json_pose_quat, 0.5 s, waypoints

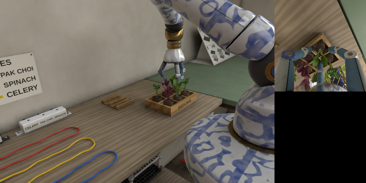R 474 -219 878, -3 4 -100, -93 -37 2, 52, tips 0 -34 146, 29 17 146, -29 17 146. Base. Camera -25 502 1186, 66 -65 -37, -71 -70 -5
{"arm": {"position": [0.474, -0.219, 0.878], "rotation": [0.008, -0.828, 0.560, 0.025], "gripper": 0.052, "thumb": [0.000, -0.034, 0.146], "index": [0.029, 0.017, 0.146], "middle": [-0.029, 0.017, 0.146]}, "base": [0.000, 0.000, 0.000]}

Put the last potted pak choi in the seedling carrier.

{"arm": {"position": [0.473, -0.217, 0.986], "rotation": [0.002, -0.828, 0.561, 0.013], "gripper": 0.054, "thumb": [0.000, -0.035, 0.146], "index": [0.030, 0.018, 0.146], "middle": [-0.030, 0.018, 0.146]}}
